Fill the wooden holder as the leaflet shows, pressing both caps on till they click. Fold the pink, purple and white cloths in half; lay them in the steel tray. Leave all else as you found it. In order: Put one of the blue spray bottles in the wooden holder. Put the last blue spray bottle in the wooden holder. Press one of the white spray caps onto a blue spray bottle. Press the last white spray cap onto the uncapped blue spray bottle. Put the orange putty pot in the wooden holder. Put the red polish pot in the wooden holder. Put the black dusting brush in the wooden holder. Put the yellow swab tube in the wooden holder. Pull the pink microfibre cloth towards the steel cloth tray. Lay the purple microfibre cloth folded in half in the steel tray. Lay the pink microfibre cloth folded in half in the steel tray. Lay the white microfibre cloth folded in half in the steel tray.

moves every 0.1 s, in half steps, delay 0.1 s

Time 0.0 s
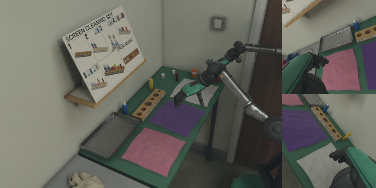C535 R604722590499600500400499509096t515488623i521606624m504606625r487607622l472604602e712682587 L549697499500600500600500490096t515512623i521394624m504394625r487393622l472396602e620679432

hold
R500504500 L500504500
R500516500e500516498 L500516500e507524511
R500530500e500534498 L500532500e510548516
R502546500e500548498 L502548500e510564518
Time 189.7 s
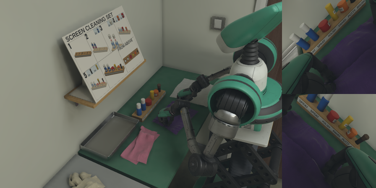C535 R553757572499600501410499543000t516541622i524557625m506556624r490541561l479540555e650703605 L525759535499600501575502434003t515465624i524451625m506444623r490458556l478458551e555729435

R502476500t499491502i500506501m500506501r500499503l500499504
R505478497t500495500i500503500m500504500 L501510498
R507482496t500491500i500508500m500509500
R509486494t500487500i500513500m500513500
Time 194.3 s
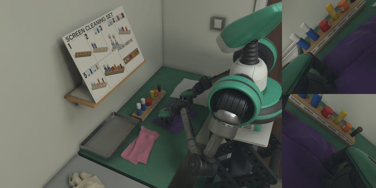C535 R557756570500600501417499556010t515534624i524559625m506559625r490540566l479539560e650707602 L525759535499600501575502434003t515465624i524451625m505444622r490457556l478458551e555729435

Rt500504500i500496500m500496500
Rt500505500i500496500m500496500
Rt500505500i500496500m500495500
Rt500505500i500495500m500495500
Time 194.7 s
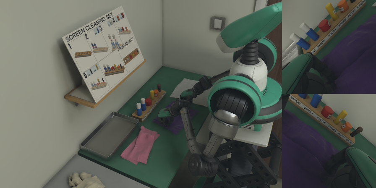C535 R557756570500600501417499556001t515539625i524555625m506554625r490540566l479539560e650707602 L525759535499600501575502434003t515465624i524451625m505444622r490457556l478458551e555729435

Rt500506500i500495500m500495500
Rt500508499i499494499m500494499
Rt499505499i499495499m500497499
Rt500514495i498492497m499493496r500500499l500500499
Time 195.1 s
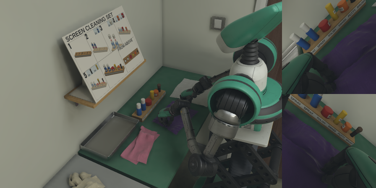C535 R556756570500600501417499556000t516538626i525553626m507552627r490540566l479539560e650707602 L525759535499600501575502434003t515465624i524451625m505444622r490457556l478458551e555729435

Rt501522492i496489496m498489494r500500497l500500497
Rt502528488i496487494m498486492
Rt502528489r500500497l501500497
Rr500500497l501501497
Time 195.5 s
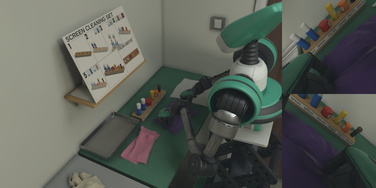C535 R557756570500600501417499556000t515538626i524552626m506552627r490540564l479539557e650707602 L525759535499600501575502434003t515465624i524451625m505444622r490457556l478458551e555729435

Ri495487495m496487493
Rr500500497l500500498
Rr500500497l500500498
Rl500500498
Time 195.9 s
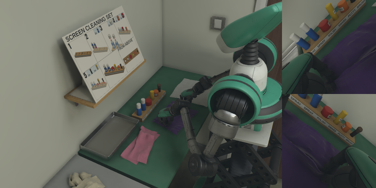C535 R557756570500600501417499556000t516538626i526552626m507552627r490540560l479540554e650707602 L525759535499600501575502434003t515465624i524451625m505444622r490457556l478458551e555729435

Rr500501498l500501498
R500498500 L501506498
R500496500 L501502498
R500494500r499501499l500501499 L500498500
